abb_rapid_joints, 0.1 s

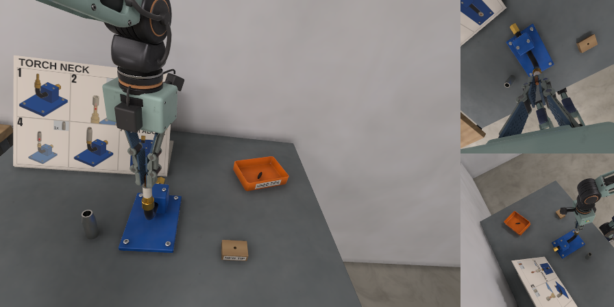R joints -12 32 -29 83 16 70 172, 566 -76 197, -1 0 -100, -20 -98 0, 8. Torso joints 354. Camera 195 -194 544, 81 -7 -59, 2 -99 15
MoveAbsJ [-11.8,31.8,-29.2,82.9,15.8,69.8,172.5], vmax, fine, tool0;
g_MoveTo 8.3;
Set_torso [354.2];

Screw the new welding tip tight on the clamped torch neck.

MoveAbsJ [-11.8,31.7,-29.2,82.4,15.7,70.3,172.5], vmax, fine, tool0;
g_MoveTo 22.5;
